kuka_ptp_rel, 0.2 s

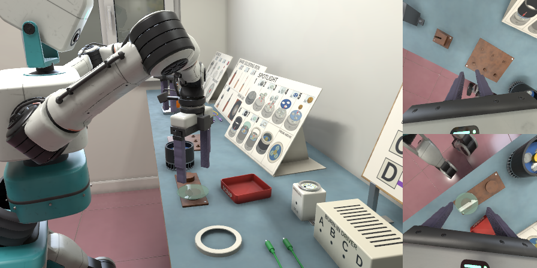R joints 131 33 -124 112 -61 70 119, 402 -143 860, 0 1 -100, 82 57 1, 101. L joints 113 56 -101 85 -78 100 -126, 493 362 912, 0 0 -100, 42 -91 0, 34. Torso joints 217. Base. Camera 103 -953 1243, 35 88 -31, 93 -38 -2

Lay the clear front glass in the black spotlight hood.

R: PTP_REL {A1 -0.55, A2 1.17, A3 -1.01, A4 1.72, A5 -1.81, A6 -0.94, A7 -0.71}
